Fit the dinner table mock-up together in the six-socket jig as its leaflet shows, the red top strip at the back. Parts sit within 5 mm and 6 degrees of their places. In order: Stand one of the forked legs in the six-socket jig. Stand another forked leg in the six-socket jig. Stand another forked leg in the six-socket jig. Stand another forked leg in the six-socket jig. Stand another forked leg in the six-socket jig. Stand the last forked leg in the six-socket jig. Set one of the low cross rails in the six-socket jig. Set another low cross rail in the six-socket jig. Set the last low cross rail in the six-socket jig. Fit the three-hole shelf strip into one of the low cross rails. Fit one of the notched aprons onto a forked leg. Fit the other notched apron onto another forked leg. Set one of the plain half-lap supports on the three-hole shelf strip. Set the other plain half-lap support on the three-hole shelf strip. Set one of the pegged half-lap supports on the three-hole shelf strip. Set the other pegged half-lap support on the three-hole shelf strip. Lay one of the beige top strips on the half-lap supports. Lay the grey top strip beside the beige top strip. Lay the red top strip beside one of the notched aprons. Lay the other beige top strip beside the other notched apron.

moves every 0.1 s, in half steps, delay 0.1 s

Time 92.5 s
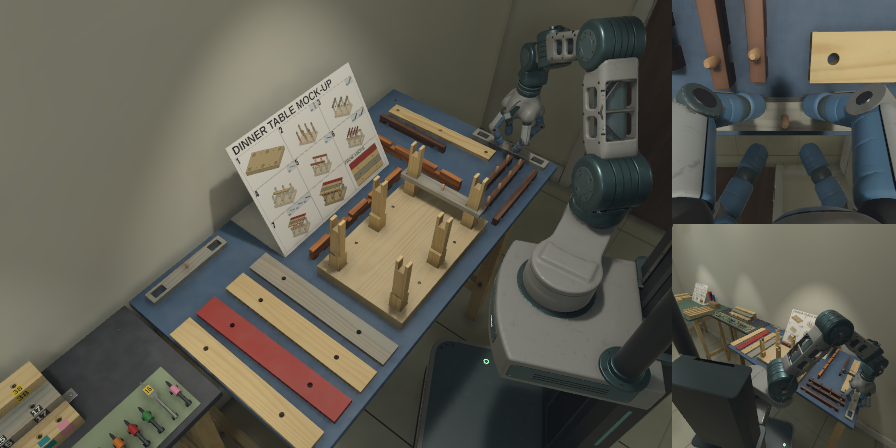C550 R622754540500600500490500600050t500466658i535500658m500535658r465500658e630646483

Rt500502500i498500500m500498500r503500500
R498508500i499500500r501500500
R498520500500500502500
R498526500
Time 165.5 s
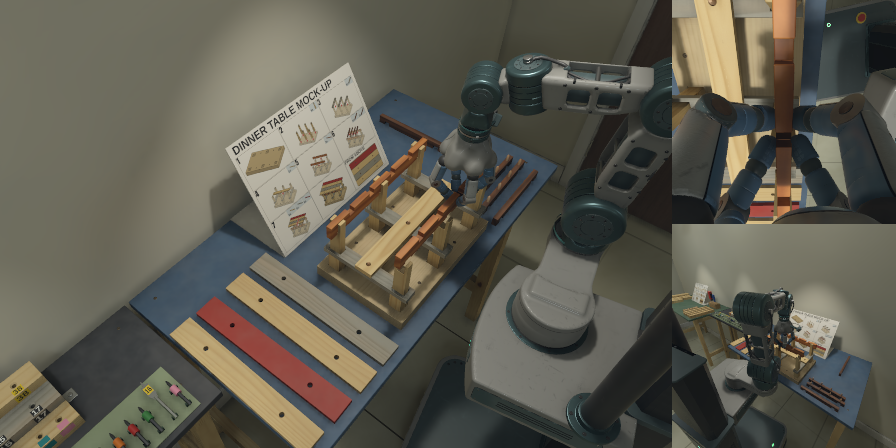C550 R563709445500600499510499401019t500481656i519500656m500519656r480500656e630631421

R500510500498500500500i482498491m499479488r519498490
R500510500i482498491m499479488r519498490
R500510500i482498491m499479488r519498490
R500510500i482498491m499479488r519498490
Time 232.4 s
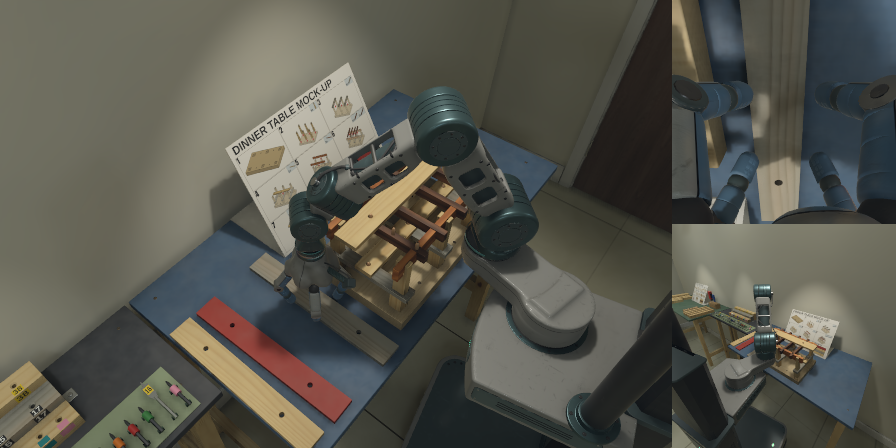C550 R488755411500600500400500490079t500451658i549500658m500549657r451500657e541641417

R510500499
hold
hold
R500498500
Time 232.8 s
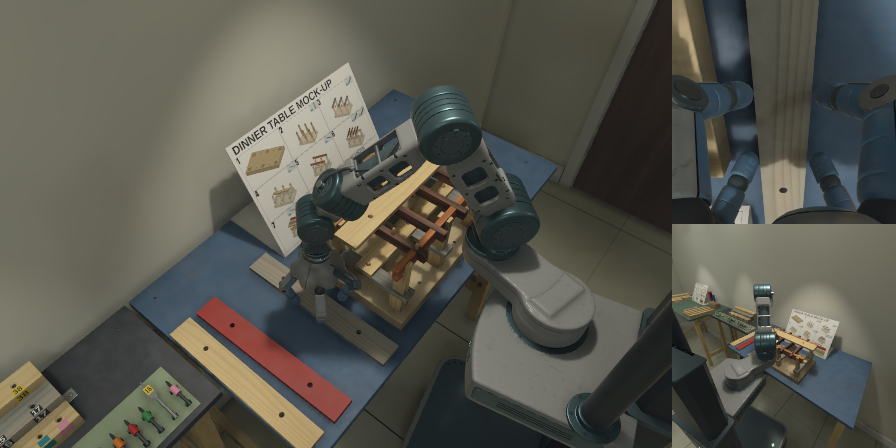C550 R490755411500600500400500490079t500451658i549500658m500549657r451500657e542641417

R500500500t500501499i498500499m500499500
R500512502t500501500i499500500
R502522502r501500500
R502526500m500499500
R502522500
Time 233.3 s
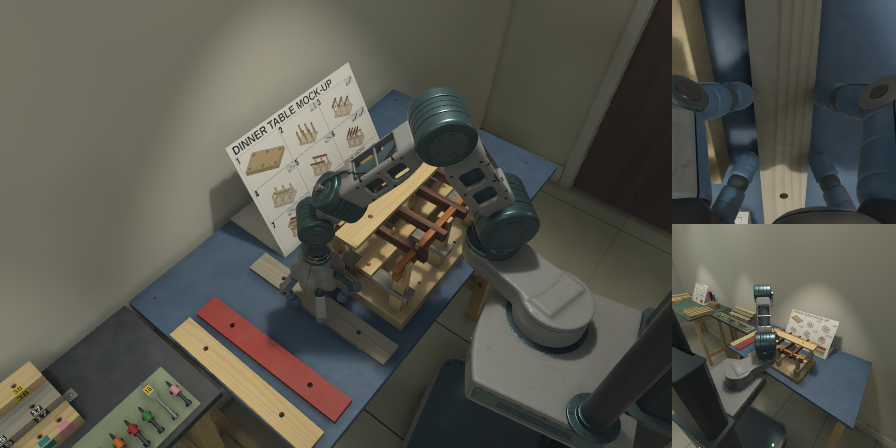C550 R490758411500600500400500490077t500452658i548500658m500549657r451500657e540642417

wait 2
R500500500
hold
Ri500500499
Ri494500499m500489500r511500500
hold
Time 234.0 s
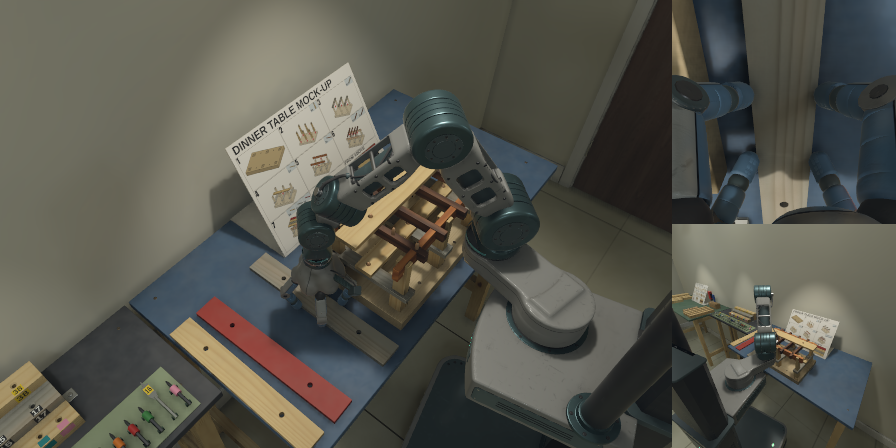C550 R490760411500600500400500490077t500452658i548500658m500548657r452500657e539643416

Rt500502500i498500500m500499500r501500500
Rt500508498i492500498m500494498r506500498
Rt500510498i490500498m500492497r508500497
Ri489500498m500490498r510500498
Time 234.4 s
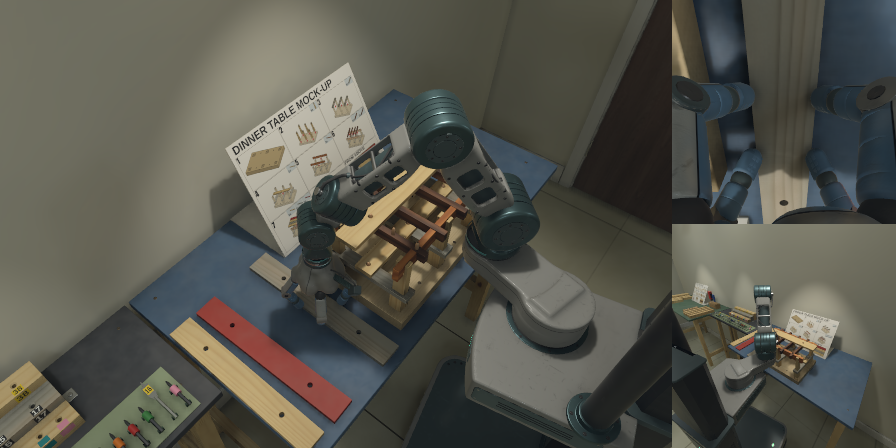C550 R490760411500600500400500491070t500454657i544500657m500543657r456500657e540642416

R502500500t500508499i489500498m500489498r511500498
R502494500i488500497m500488497r512500497
R498490496t500509498i486500497m500487497r514500497
R491492489t500510497i485500496m500486496r515500496
R489482487
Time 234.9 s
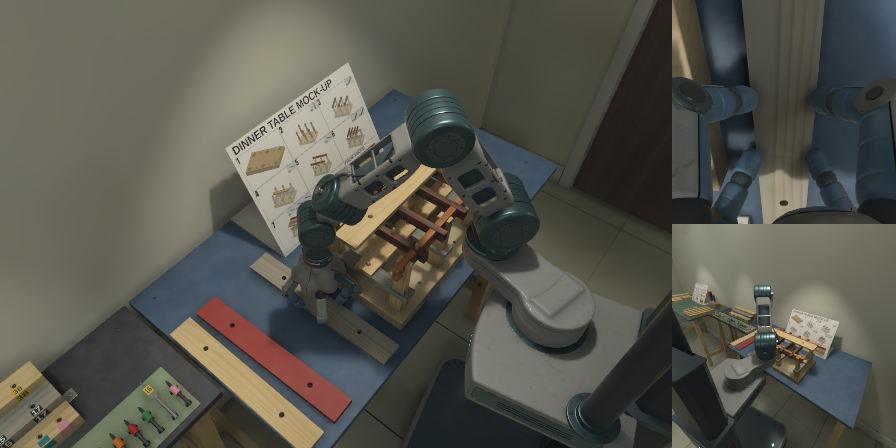C550 R490758411500600500400500490067t500457657i543500657m500543657r457500657e540642416

R492454494
R498422498
R500400500
R500390500
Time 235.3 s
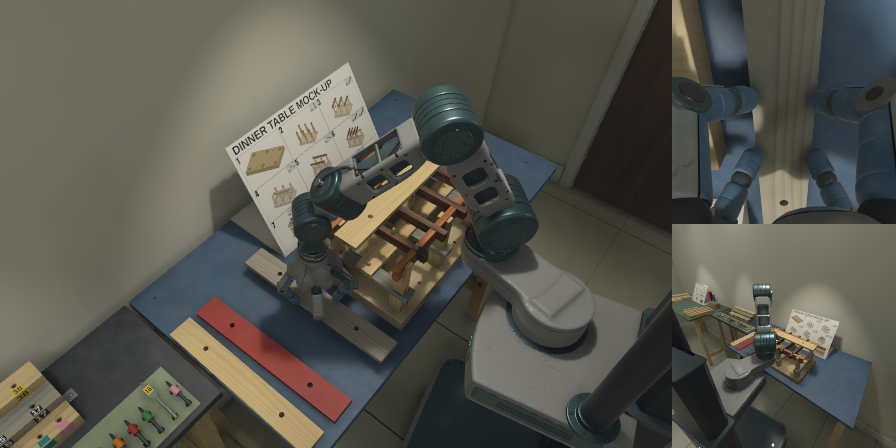C550 R488750409500600500400500490067t500457657i543500657m500543657r457500657e544639416

R500388500
R502388500
R506386500500504500500
R516388501500510500500
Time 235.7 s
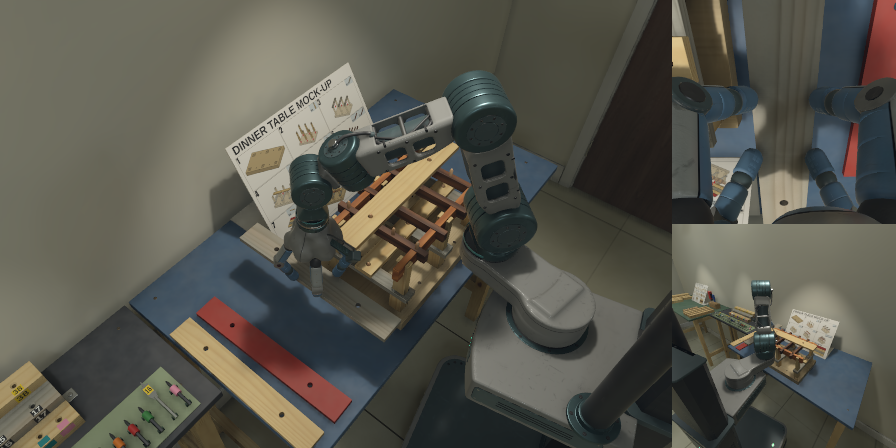C550 R489727409500600500400500490067t500457657i543500657m500543657r457500657e555634417

R528392500500518500500
R540408504500526498500
R547434511500532498500
R553460519500536498500
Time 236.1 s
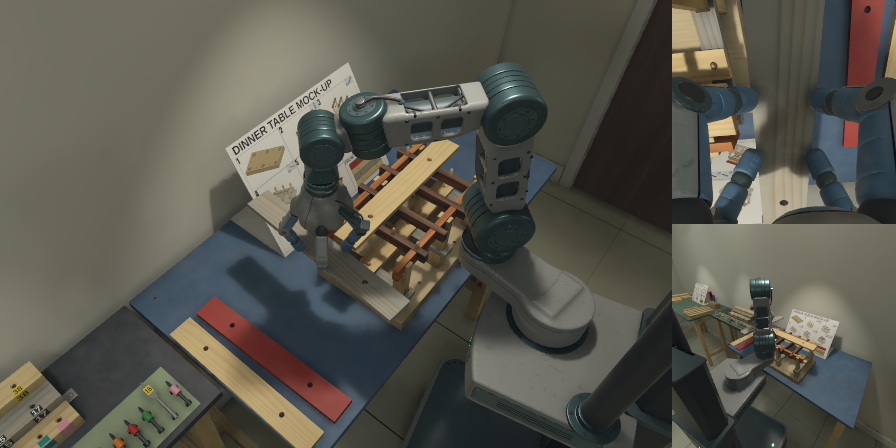C550 R494705410499600500400499503067t500457657i543500657m500543657r457500657e566631417

R555476525500538498500
R552486531500538498500e551500519
R548492537500538500500
R546496543498538500500
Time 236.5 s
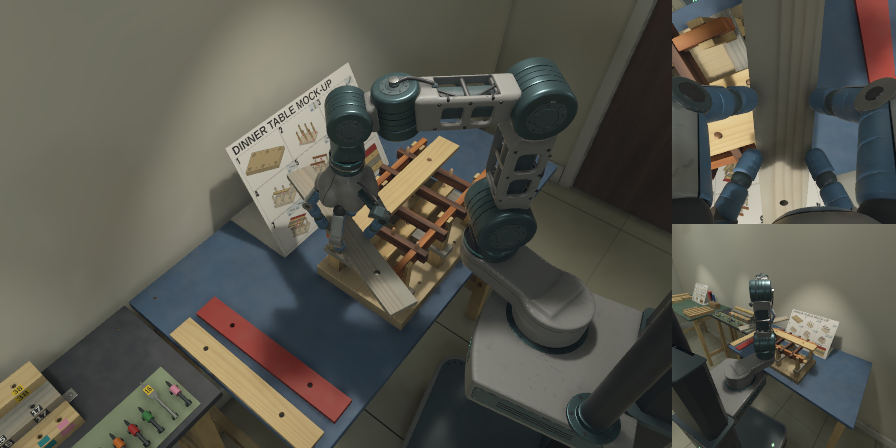C550 R505698415500600500404499529067t500457657i543500657m500543657r457500657e577630420

R541498545498538498500
R539500546500538498500
R537500548500538500500
R537498548500538500500
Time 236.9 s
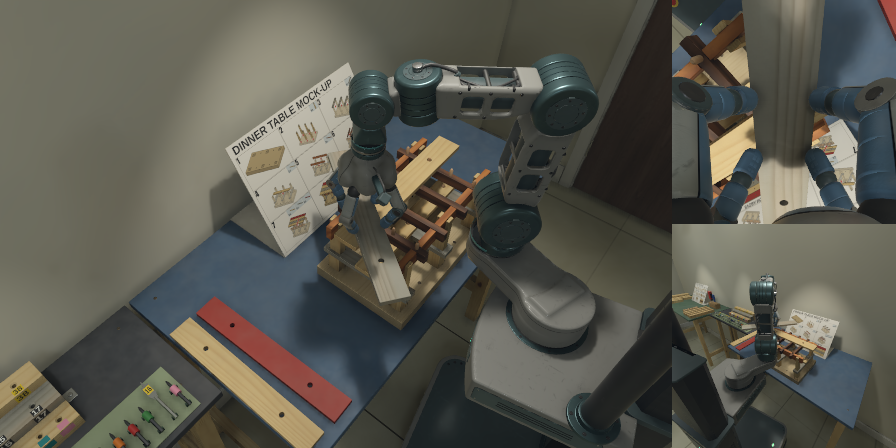C550 R514698424500600500416500555067t500457657i543500657m500543657r457500657e586630422

R537498548500538498500
R539500546500538498500
R541500545500538500500
R544498543502538500500
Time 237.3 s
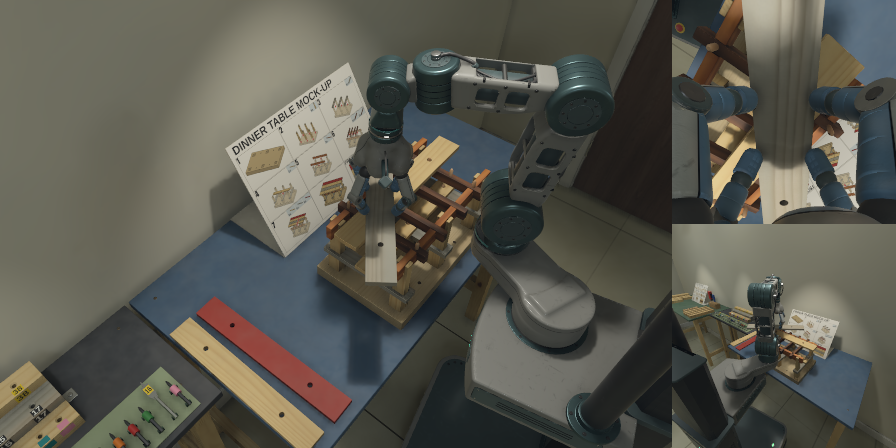C550 R523698435500600500438500578067t500457657i543500657m500543657r457500657e595631422

R546498541502538500500
R548500535500538500500
R552500529500538498500
R553502521500536498500
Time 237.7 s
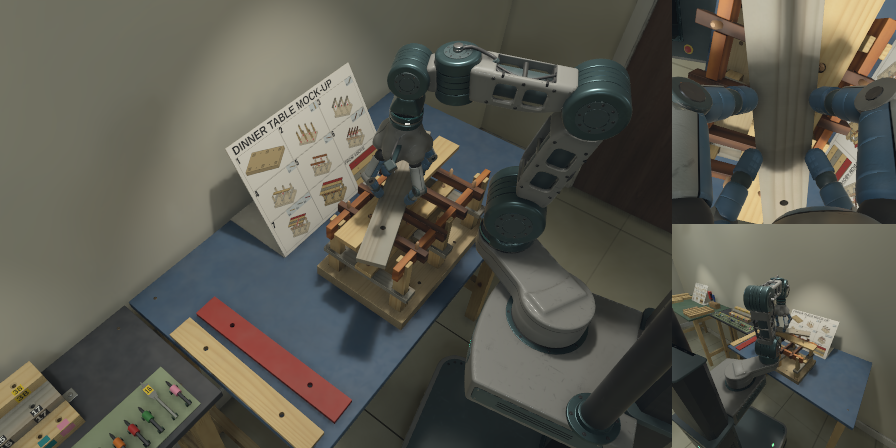C550 R533698443499600500462500592067t500457657i543500657m500543657r457500657e603632420

R553508515500536500500
R550518509500532500500
R540530504500524498500e532508494
R524528501500514498500e520504499
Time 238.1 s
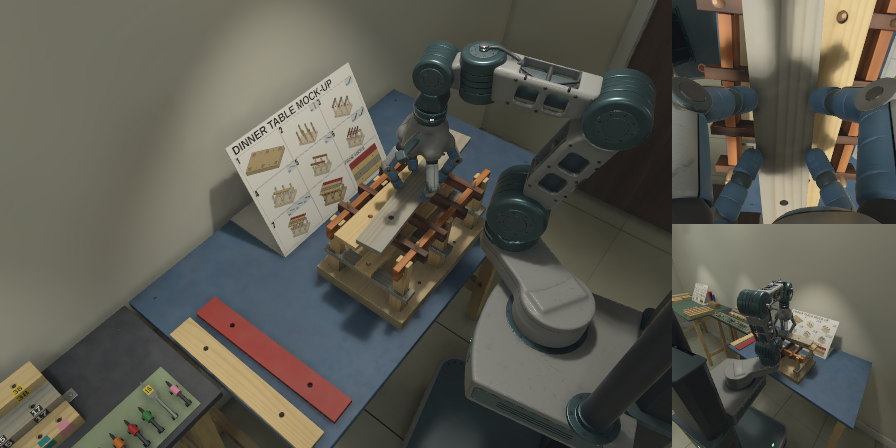C550 R544701446500600500486500599067t500457657i543500657m500543657r457500657e610635417

R510514501500506500500e510500501
R502502500
R500500500500500500500
R500500500
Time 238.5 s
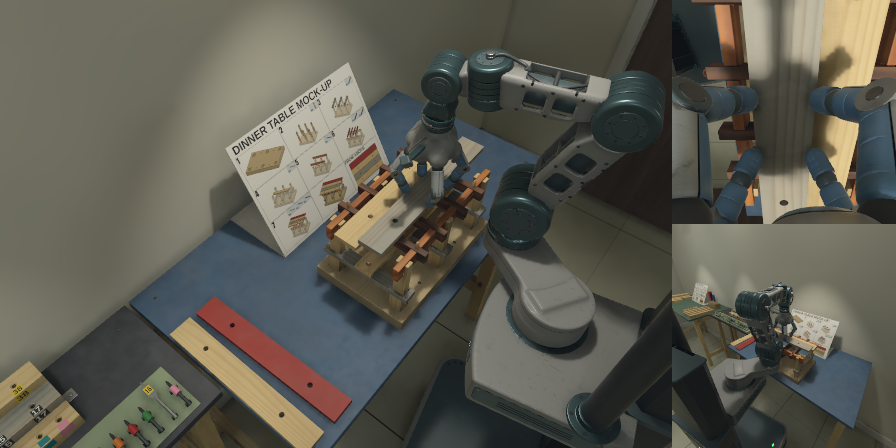C550 R546704446500600500490500600067t500457657i543500657m500543657r457500657e612635417

hold
R500502500
R500506500
R500510502
R500510502500502500500
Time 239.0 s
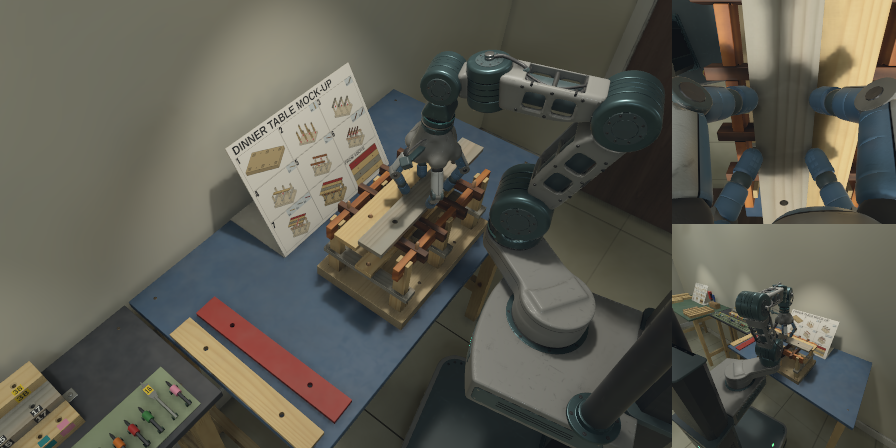C550 R546705446500600500490500600067t500457657i543500657m500543657r457500657e612634417

R500510500
R498508500
R500508500
R500510500
